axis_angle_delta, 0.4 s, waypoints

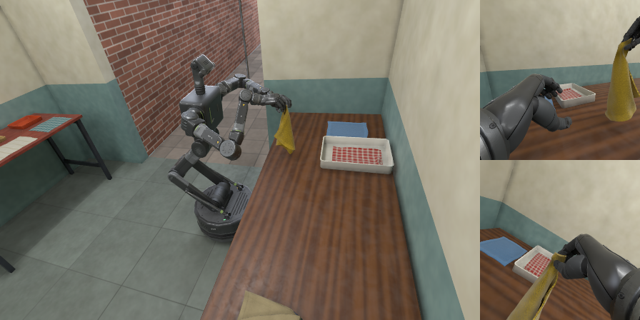R 544 -52 341, 53 25 -81, 82 10 57, 0, tips 19 47 122, 20 59 127, 4 51 124, -12 48 122, -28 51 109. L 491 233 201, 41 -71 -58, -82 -1 -57, 58, tips 15 -10 124, 21 -84 125, 4 -83 125, -13 -84 121, -27 -86 109. Base. Camera 829 -1388 986, -33 74 -58, 94 31 -13

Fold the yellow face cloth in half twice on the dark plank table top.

right position: 3.6 3.3 0.0; rotation: -0.12 0.05 0.99 13.6; thumb: 0.1 2.5 -1.4; index: -0.1 -2.4 -1.0; middle: 0.0 -0.5 -0.3; ring: 0.0 0.0 0.0; little: 0.0 0.1 0.0
left position: 0.0 0.0 -0.1; gripper: 5.9; thumb: 0.0 0.0 0.0; index: 0.0 0.1 0.0; middle: 0.0 0.1 0.0; ring: 0.0 0.0 0.0; little: 0.0 0.0 0.0
base: 0.1 0.0 0.0
